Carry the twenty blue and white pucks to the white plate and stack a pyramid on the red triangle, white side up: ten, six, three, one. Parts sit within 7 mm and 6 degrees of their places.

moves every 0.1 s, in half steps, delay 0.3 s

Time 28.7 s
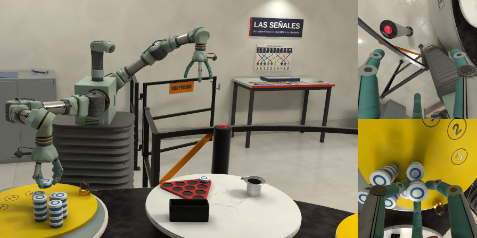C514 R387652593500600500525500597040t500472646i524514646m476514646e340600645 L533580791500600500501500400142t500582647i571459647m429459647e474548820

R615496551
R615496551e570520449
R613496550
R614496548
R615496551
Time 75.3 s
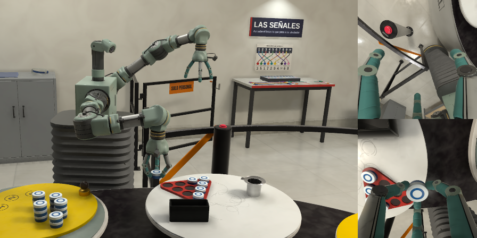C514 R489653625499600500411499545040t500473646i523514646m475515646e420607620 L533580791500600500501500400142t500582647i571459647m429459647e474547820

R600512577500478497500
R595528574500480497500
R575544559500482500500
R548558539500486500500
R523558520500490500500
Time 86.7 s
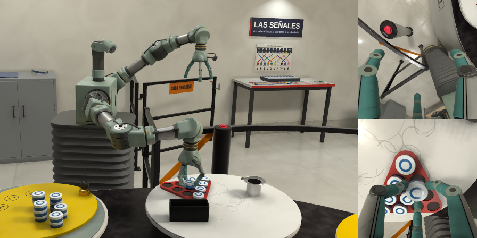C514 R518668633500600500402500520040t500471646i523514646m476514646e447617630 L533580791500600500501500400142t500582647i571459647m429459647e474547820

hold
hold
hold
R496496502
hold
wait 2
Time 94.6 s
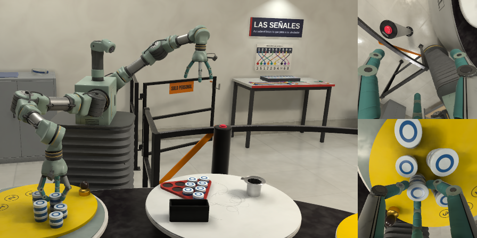C514 R393664586500600500407500537040t500472646i525514646m475514646e348590639 L533580791500600500501500400142t500582647i571459647m429459647e474548820

R505448507
R524448518
R551458533
R578472551500498500500
R595482561500496500500e532498478
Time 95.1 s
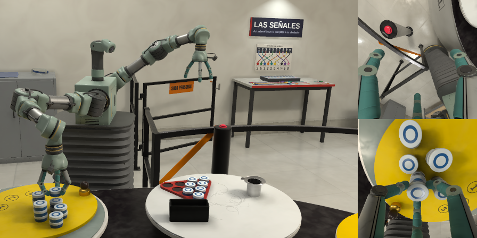C514 R394656587500600500407500537040t500473646i525514646m475514646e348586640 L533580791500600500501500400142t500582647i571459647m429459647e474548820

R601490566e536506473
R603494567500496500500e547510467
R603496567500496500500e553512463
R605496569
R603496567501496498500
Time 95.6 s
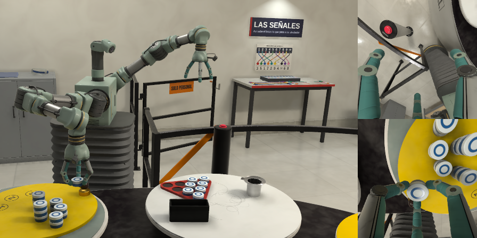C514 R416652600500600500406500535040t500473646i525514646m475514646e355585635 L533580791500600500501500400142t500582647i571459647m429459647e474548820

R603498567501496498500
R603498567501496498500
R605498569500496500500e595526460
R605496569500494500500e601532463
R605496569e608540466
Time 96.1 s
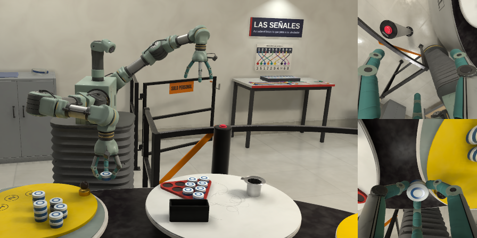C514 R440652615500600500405500532040t500473646i525514646m475514646e371587626 L533580791500600500501500400142t500582647i571459647m429459647e474548820

R603496567501494498500e616544473
R603498567
R603498567500496500500
R605496569500496500500
R605496569500496500500
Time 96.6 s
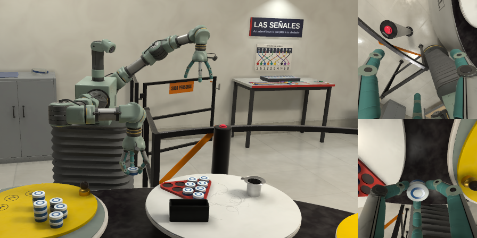C514 R465652630500600500404500528040t500473646i525514646m475514646e395596619 L533580791500600500501500400142t500582647i571459647m429459647e474548820

R603498567500496497500
R603502567498496499500
R603506567498496499500
R598518563500496500500
R590530558500496500500
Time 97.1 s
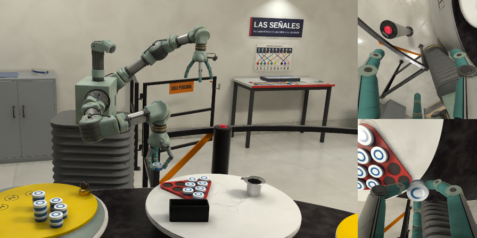C514 R490653646500600500403500526040t500473646i525514646m475514646e426610621 L533580791500600500501500400142t500582647i571459647m429459647e474548820

R569544546
R542556531498498499500
R518556516
R503542505500498497500
R499524502
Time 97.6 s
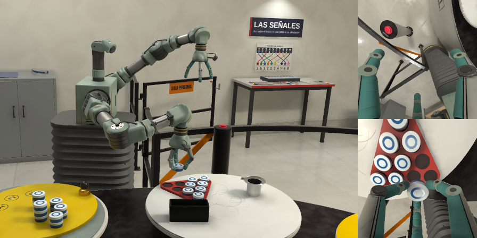C514 R509661657499600500403499523040t500473646i525514646m475514646e446618630 L533580791500600500501500400142t500582647i571459647m429459647e474547820

hold
hold
hold
hold
hold
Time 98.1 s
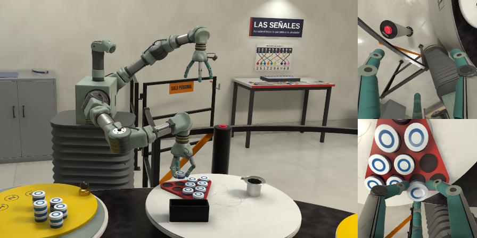C514 R510668658500600500403500522040t500473646i525514646m475514646e446621630 L533580791500600500501500400142t500582647i571459647m429459647e474547820

R497512503
R497526503
R497534503
R499530502
R499522502
R499516502
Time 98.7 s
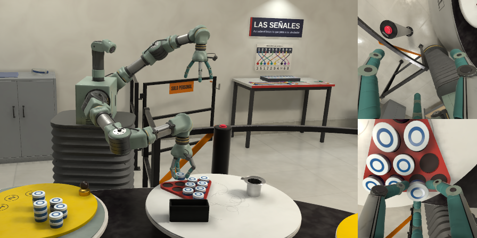C514 R510671658500600500403500522040t500473646i525514646m475514646e446623631 L533580791500600500501500400142t500582647i571459647m429459647e474547820

R499508502
R497506503t500506498i491494496m509496497
Rt500502499i497498499m503499499
Rt500499500i501500500m499500500
Rt500498500i502501500m498501500
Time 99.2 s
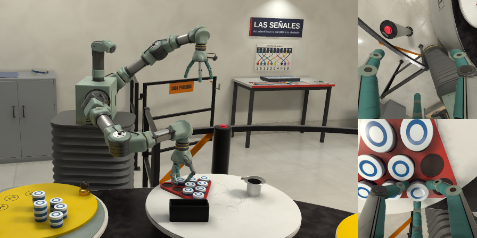C514 R510676658500600500403500522040t500473646i525514646m475514646e445625631 L533580791500600500501500400142t500582647i571459647m429459647e474547820

Rt500498500i502502500m498501500
R497498500t500498500
R497494500
R497484500i501501500
R497466500
R493438499
R481416494
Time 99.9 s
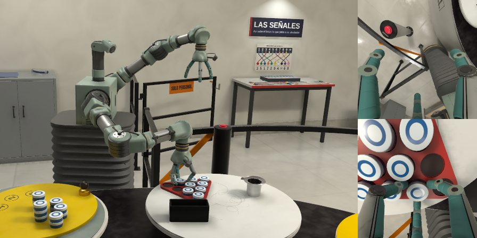C514 R510676658500600500403500522046t500469646i527516646m473515646e445625631 L533580791500600500501500400142t500582647i571459647m429459647e474547820

R457410482t500499500m499501500
R432420468500502500500t500497500i502501500m498502500
R409444456
R394466449
R385484444499502502500
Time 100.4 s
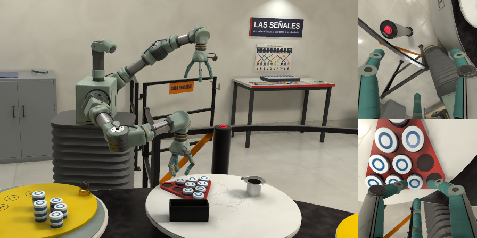C514 R505661656500600500403500522048t500468646i528516646m472516646e440616627 L533580791500600500501500400142t500582647i571459647m429459647e474547820

R385492444
R385496444
R385496444502502501500
R385496444
R385496444500504500500e376434515
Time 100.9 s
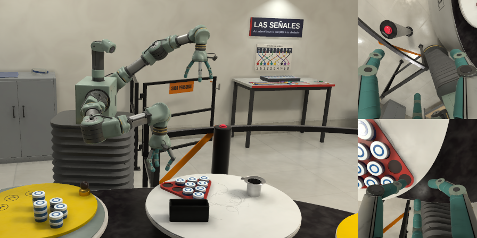C514 R481656643500600499403500524052t500466646i530517646m471517646e412604619 L533580791500600500501500400142t500582647i571459647m429459647e474548820

R385496444
R385496444
R385496444500502500500
R385498444
R385496444500502500500e407476544
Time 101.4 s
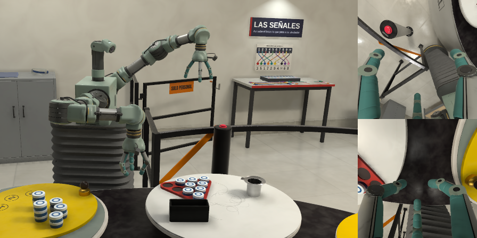C514 R454655629500600500403500526052t500466646i530517646m471517646e382588623 L533580791500600500501500400142t500582647i571459647m429459647e474548820

R385496444
R385496444500502500500
R384498442
R385498441499504502500e442488543
R386496442e448494539
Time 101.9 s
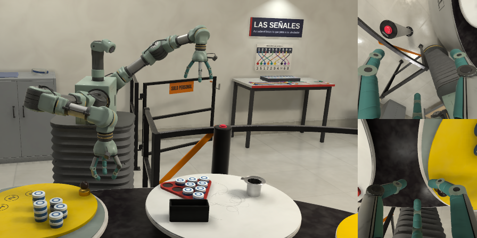C514 R428655616501600500404501527052t500466646i530517646m471517646e359581634 L533580791500600500501500400142t500582647i571459647m429459647e474548820

R385496444e455496538
R385496444500502500500e460498534
R387498445
R389496445
R401498452
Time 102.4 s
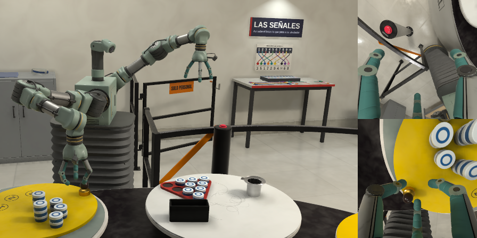C514 R402655602500600500404500529052t500466646i530517646m471517646e346579644 L533580791500600500501500400142t500582647i571459647m429459647e474548820

R416498460
R441498473
R462496483499502502500
R481496494
R491496498
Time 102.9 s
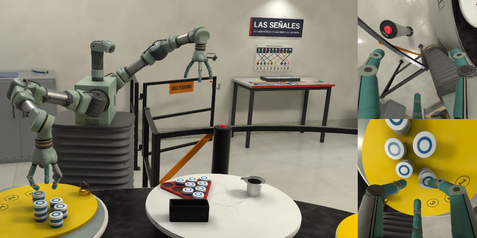C514 R379656590500600500404500529052t500466646i530517646m471517646e342579648 L533580791500600500501500400142t500582647i571459647m429459647e474548820

hold
hold
hold
R500516503
R502532501e498530490
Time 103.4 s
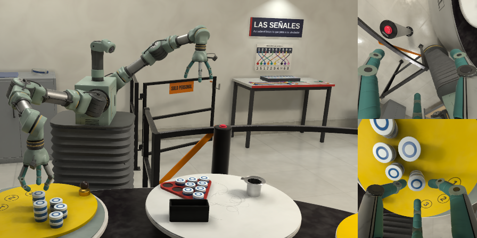C514 R376655588500600500405500530052t500466646i530517646m471517646e342579648 L533580791500600500501500400142t500582647i571459647m429459647e474548820

R502540501
R500534500
R499524502
R499514502
hold
hold
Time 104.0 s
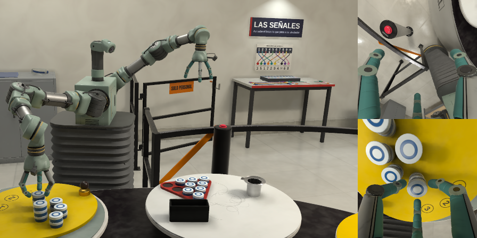C514 R376663588500600500405500530052t500466646i530517646m471517646e341584646 L533580791500600500501500400142t500582647i571459647m429459647e474548820

hold
Rt500507500i494496500m506496500
Rt500511500i491495500m509494500
Rt500503500i499499500m501499500
Rt500502499i495497498m505498498
Rt500506497i490494496m510494496
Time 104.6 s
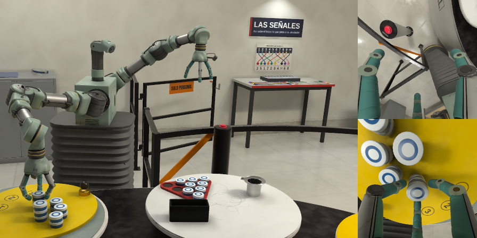C514 R376664588500600500405500530046t500469646i527516646m473516646e341585646 L533580791500600500501500400142t500582647i571459647m429459647e474548820

Rt500510496i487492495m513492495
R497490503
R500476503i488494496
R513464509
R537458518500498500500
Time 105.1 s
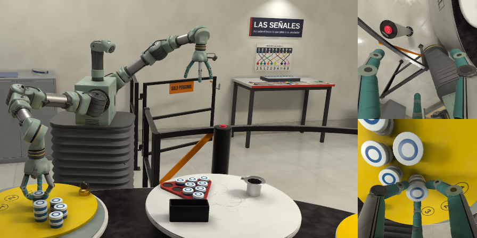C514 R376664588500600500405500530040t500472646i525514646m476514646e341585646 L533580791500600500501500400142t500582647i571459647m429459647e474548820

R566462533
R594472544e524484484
R612482551501498498500e529496475
R618492553501496498500
R618496553
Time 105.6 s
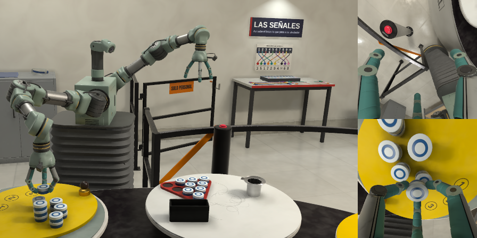C514 R385657592500600500404500529040t500472646i524514646m476514646e344579646 L533580791500600500501500400142t500582647i571459647m429459647e474548820

R618498553500496500500
R618496553i489493495e562510453
R619496555500496500500e567520449
R619496555500496497500e576522449
R618498553501496498500e585520449
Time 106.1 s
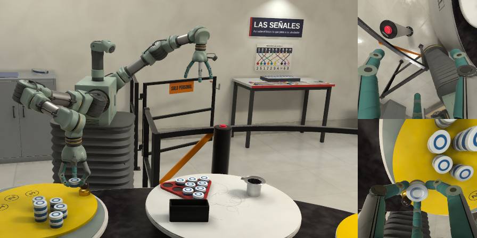C514 R412656604499600500404499527040t500472646i524514646m476514646e355579637 L533580791500600500501500400142t500582647i571459647m429459647e474548820

R618498553501496498500e594522452
R618498553500496500500e601530453
R618496553498496499500e606540456
R618496553498496499500
R616498555501496498500
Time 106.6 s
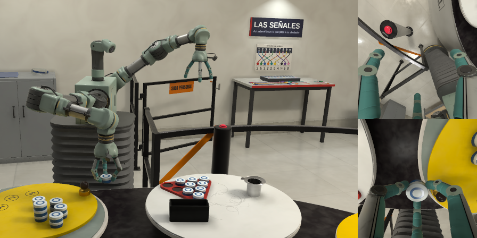C514 R440656616500600500403500524040t500472646i524514646m476514646e374584626 L533580791500600500501500400142t500582647i571459647m429459647e474548820

R616496555501496498500
R618496553
R618498553498496499500
R618500553
R616502555500496500500
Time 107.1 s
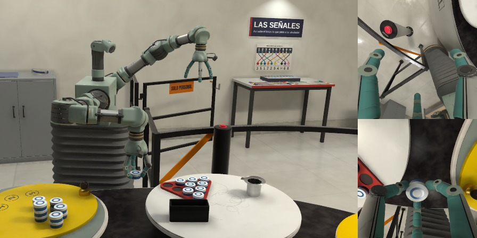C514 R468656628500600500402500521040t500472646i524514646m476514646e401597619 L533580791500600500501500400142t500582647i571459647m429459647e474547820

R615508554
R607518550
R585530542498498499500
R557542528
R527546515498498499500
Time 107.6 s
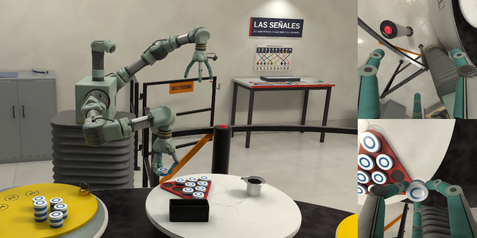C514 R496657639500600501402499519040t500472646i524514646m476514646e432615623 L533580791500600500501500400142t500582647i571459647m429459647e474547820

R509540505
R500524503i490492496
R499510502
hold
hold
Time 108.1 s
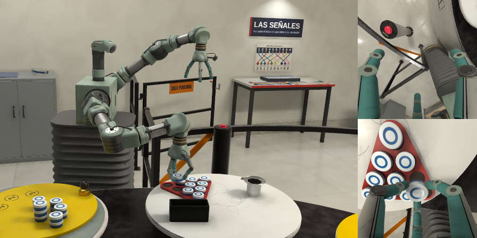C514 R506667644499600500402499517040t500472646i524514646m476514646e439621627 L533580791500600500501500400142t500582647i571459647m429459647e474547820

hold
R496496502
R496504502i489493496m510492496
R496518499
R496528499
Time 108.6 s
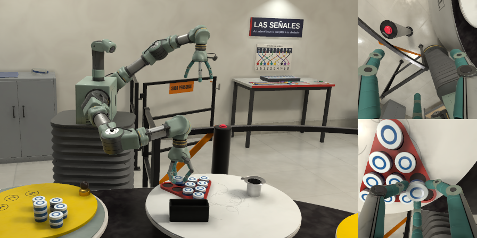C514 R507668644500600500402500517040t500471646i525513646m476514646e439621627 L533580791500600500501500400142t500582647i571459647m429459647e474547820

R497532500
R497528503
R497522503
R499512502
R497508500
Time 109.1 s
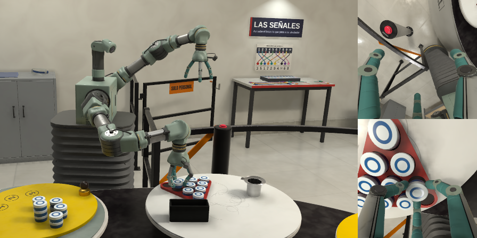C514 R506674644500600500402500518040t500471646i525513646m476513646e438624627 L533580791500600500501500400142t500582647i571459647m429459647e474547820

Rt500505499i494497498m505496498
R497500503t500499500i499500500m501500500
Rt500498500i501501500m499501500
Rt500498500i502501500m498501500
hold
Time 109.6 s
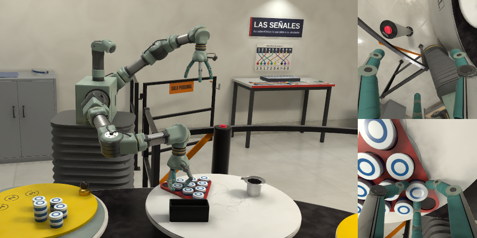C514 R506677644500600500402500518041t500471646i525514646m475513646e438625627 L533580791500600500501500400142t500582647i571459647m429459647e474547820

hold
R499490502
R499476502i501500500
R494450500
R485422495
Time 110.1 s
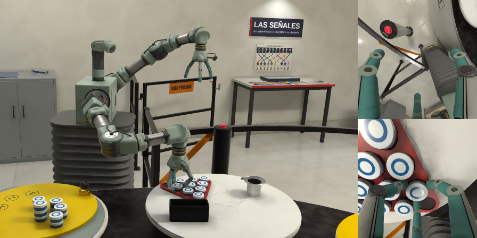C514 R506677644500600500402500517045t500469646i526514646m474514646e438625627 L533580791500600500501500400142t500582647i571459647m429459647e474547820

R469408484i501501500m499501500
R444412467t500499500
R418432454t500497501i502502501m497502501
R399456442m498502501
R390478437t500498500
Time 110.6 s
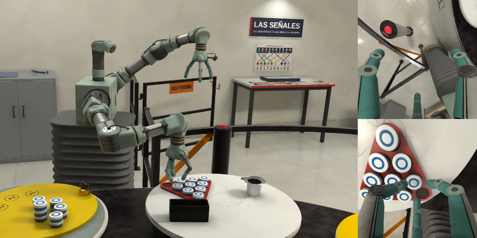C514 R502661641500600500402500517047t500469646i528515646m473515646e434616624 L533580791500600500501500400142t500582647i571459647m429459647e474547820

R386490434t500499500i501501500m499501500
R386494434
R387496435
R386496436e390430511
R386498436
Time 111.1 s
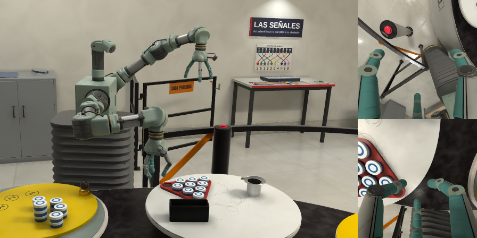C514 R477656626500600500402500517052t500466647i529517647m470517647e407600619 L533580791500600500501500400142t500582647i571459647m429459647e474547820

R386498434
R387498432
R387496432
R386496434e424476530
R386496434
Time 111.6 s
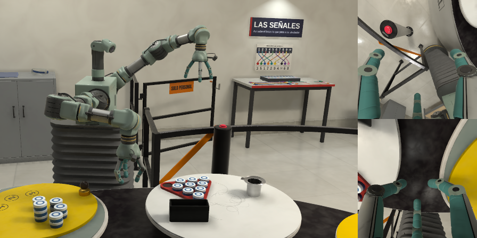C514 R451656610500600500402500517052t500466647i530517647m470517647e382585623 L533580791500600500501500400142t500582647i571459647m429459647e474547820

R386498434
R387496435
R387496435
R387496435e462498520
R386498434e469506515
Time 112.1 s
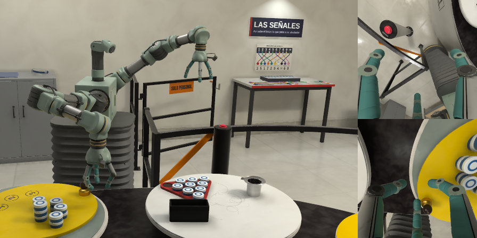C514 R425656594500600500402500517052t500466647i530517647m470517647e366580630 L533580791500600500501500400142t500582647i571459647m429459647e474548820

R386498434e475510510
R387498435
R396496440
R408498447
R429498460
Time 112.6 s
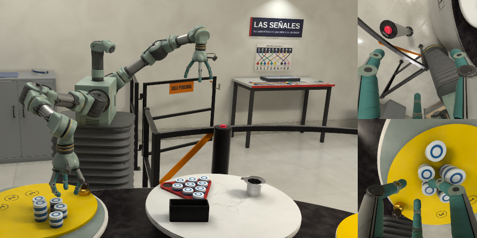C514 R399656579500600500402500518052t500466647i530517647m470517647e358581634 L533580791500600500501500400142t500582647i571459647m429459647e474548820

R451498474
R472496487
hold
hold
hold
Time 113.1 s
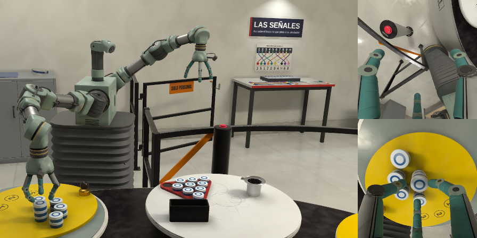C514 R384656569500600500402500517052t500466647i530517647m470517647e358582634 L533580791500600500501500400142t500582647i571459647m429459647e474548820

R499514502
R499530502
R499538502
R499532502
R497522503
R499512504
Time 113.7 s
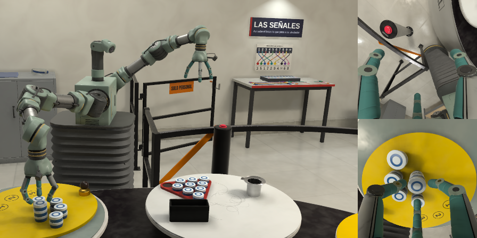C514 R384660569500600500402500518052t500466647i530517647m470517647e358585633 L533580791500600500501500400142t500582647i571459647m429459647e474548820

hold
hold
hold
Rt500509500i493496500m507496500
Rt500502499i498499499m502499499
